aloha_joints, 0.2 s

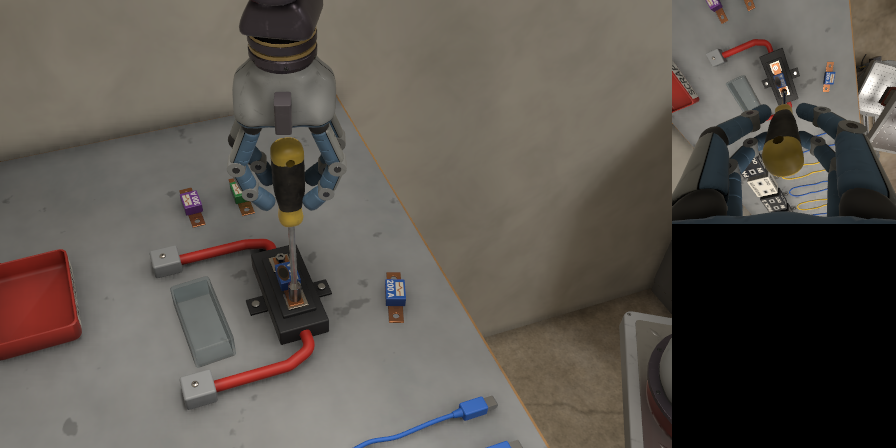R joints -3 13 95 0 72 169, 816 30 212, 0 0 -100, -97 -25 -1, 27, tips 18 -21 146, 18 22 147, -18 21 146, -18 -21 146. Torso joints 307. Base. Camera 643 572 715, 16 -69 -70, -97 -23 0
[-0.058, 0.225, 1.661, 0.002, 1.251, 2.948, 0.21, 0.018, -0.021, 0.146, 0.018, 0.022, 0.147, -0.018, 0.021, 0.146, -0.018, -0.021, 0.146, 0.307, 0.000, 0.000, 0.000]

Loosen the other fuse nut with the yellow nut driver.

[-0.058, 0.225, 1.661, 0.002, 1.251, 2.935, 0.16, 0.018, -0.018, 0.146, 0.018, 0.017, 0.147, -0.018, 0.017, 0.146, -0.018, -0.018, 0.146, 0.307, 0.000, 0.000, 0.000]
